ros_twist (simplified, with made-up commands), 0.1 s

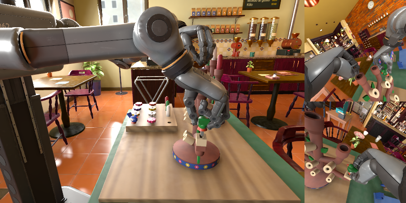R 777 -35 203, -6 18 -98, 97 23 -1, 16, tips 17 31 123, 25 64 125, 6 62 124, -14 42 56. L 745 95 330, 40 -35 -85, -80 31 -51, 0, tips 16 -41 123, 24 -52 125, 6 -50 124, -13 -41 61. Base. Camera 825 -409 369, -41 86 -31, 91 42 -2

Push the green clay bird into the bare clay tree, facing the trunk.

right_twist: {linear: {x: 0.004, y: -0.003, z: -0.020}, angular: {x: 0.00, y: 0.00, z: 0.00}}
right_gripper: {position: 0.001}
right_thumb: {thumb_x: 0.000, thumb_y: 0.000, thumb_z: 0.000}
right_index: {index_x: 0.000, index_y: 0.000, index_z: 0.000}
right_middle: {middle_x: 0.000, middle_y: 0.000, middle_z: 0.000}
right_ring: {ring_x: 0.000, ring_y: 0.000, ring_z: 0.000}
left_twist: {linear: {x: 0.017, y: 0.001, z: -0.060}, angular: {x: 0.00, y: 0.00, z: 0.00}}
left_gripper: {position: 0.000}
left_thumb: {thumb_x: 0.000, thumb_y: 0.000, thumb_z: 0.000}
left_index: {index_x: 0.000, index_y: 0.000, index_z: 0.000}
left_middle: {middle_x: 0.000, middle_y: 0.000, middle_z: 0.000}
left_ring: {ring_x: 0.000, ring_y: 0.000, ring_z: 0.000}
cmd_vel: {linear: {x: 0.000, y: 0.000}, angular: {z: 0.00}}
